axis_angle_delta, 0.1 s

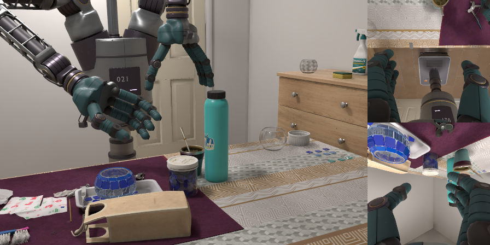R 852 -153 186, 65 56 -52, -65 76 -1, 110, tips 0 -71 232, 37 67 235, 0 67 235, -37 80 235. L 602 96 288, 0 0 -100, 0 -100 0, 202, tips 0 120 232, 37 -117 234, 0 -117 235, -37 -117 234. Camera 1967 -457 473, -90 37 -23, 39 92 -2

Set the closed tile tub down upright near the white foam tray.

right position: -1.5 -1.2 2.3; rotation: 0.47 0.09 0.88 0.9; gripper: 11.0; thumb: 0.0 0.0 0.1; index: 0.0 0.0 0.0; middle: 0.0 0.0 0.0; ring: 0.0 0.0 0.0
left position: 0.0 -0.1 0.0; rotation: -0.05 -1.00 -0.06 0.1; thumb: 0.0 0.0 0.0; index: 0.0 0.0 0.0; middle: 0.0 0.0 0.0; ring: 0.0 0.0 0.0
